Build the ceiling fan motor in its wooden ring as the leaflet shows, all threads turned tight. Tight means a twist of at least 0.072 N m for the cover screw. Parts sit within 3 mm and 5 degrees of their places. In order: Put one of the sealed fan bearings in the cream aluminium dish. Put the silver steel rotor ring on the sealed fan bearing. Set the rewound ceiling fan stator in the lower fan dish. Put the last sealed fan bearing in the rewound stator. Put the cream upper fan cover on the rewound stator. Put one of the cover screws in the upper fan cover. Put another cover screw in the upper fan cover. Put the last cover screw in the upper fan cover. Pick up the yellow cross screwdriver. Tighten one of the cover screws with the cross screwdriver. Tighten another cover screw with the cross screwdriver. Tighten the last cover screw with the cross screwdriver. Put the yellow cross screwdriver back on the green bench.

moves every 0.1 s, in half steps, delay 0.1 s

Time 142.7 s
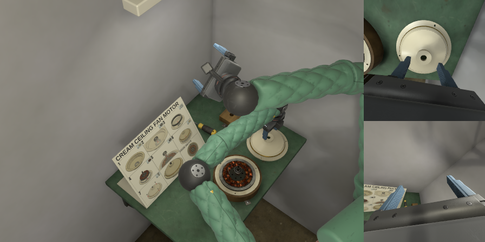C552 R508692452464531588551428547110e641711446 L585860504500600500572500569068e499795413

hold
hold
hold
hold
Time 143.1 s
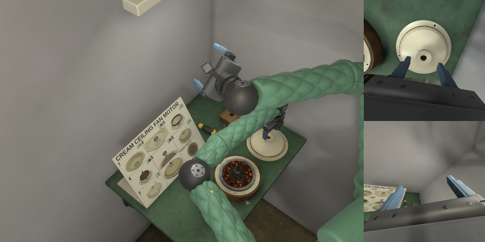C552 R508692452464531588551428547110e641711446 L585860504500600500572500569068e499795413

L497510496
L497524494
L497530494
L497530496
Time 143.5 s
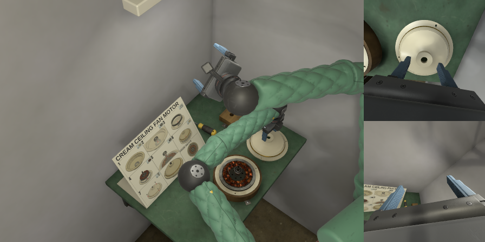C552 R508692452464531588551428547110e641711446 L585865504500600500572500569068e498798414

L499526496
L501522496
L502512498
hold
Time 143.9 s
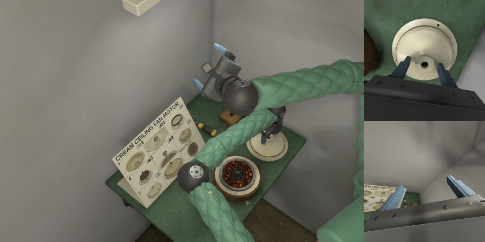C552 R508692452464531588551428547110e641711446 L585870504500600500572500569068e497800414

hold
L499496496502500502466
hold
L500496498500500500500
